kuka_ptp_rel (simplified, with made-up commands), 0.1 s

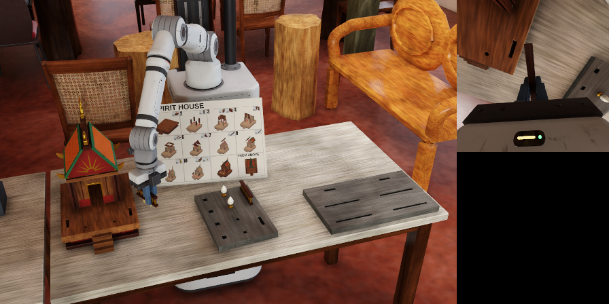R joints 27 59 76 0 45 122, 642 -299 119, 1 0 -100, -51 86 0, 11. Torso joints 608. Base. Camera 1997 -365 1105, -83 20 -52, 24 97 -2

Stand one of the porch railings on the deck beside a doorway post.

PTP_REL {A1 0.80, A2 0.31, A3 -0.87, A4 0.00, A5 0.56, A6 3.39}
GRIP(0.0)
